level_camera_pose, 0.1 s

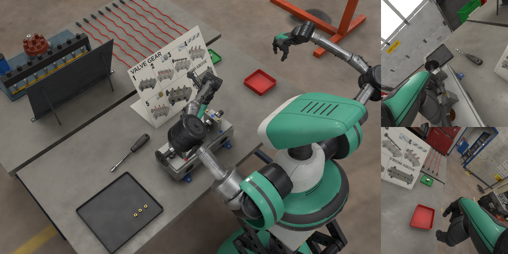R 365 1153 1265, 0 100 0, -43 0 90, 22, tips 15 21 124, 16 72 125, 6 44 74, -10 40 66, -21 39 60. L -26 1250 959, 0 100 1, 73 0 68, 1, tips 17 -35 106, 19 -57 108, 7 -45 63, -10 -43 56, -22 -42 51. Base. Camera 1404, -1 80 61, 100 2 0
R591788566500600500457500590022t500500500i500500500m500500500r500500500l500500500 L494813490500600501573500568001t500500500i500500500m500500500r500500500l500500500 B500500500

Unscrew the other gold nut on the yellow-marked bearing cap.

R591788566500600500457501590022 L494813490500600500558500582003t500502500i500498500
